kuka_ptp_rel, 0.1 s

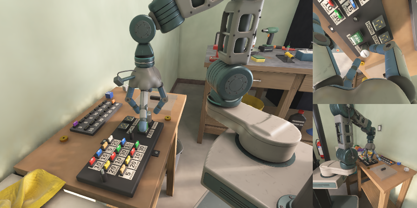R joints 12 -62 -7 127 0 61 96, 396 170 85, 0 0 -100, 69 -73 0, 160, tips 0 -126 136, 31 0 157, 0 127 135, -31 0 157. Torso joints 529. Base. Camera 20 482 387, 63 -60 -50, -69 -72 -2

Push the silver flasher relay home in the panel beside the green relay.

PTP_REL {A1 -0.09, A2 -0.12, A3 -0.09, A4 -0.01, A5 0.30, A6 0.11, A7 -0.16}
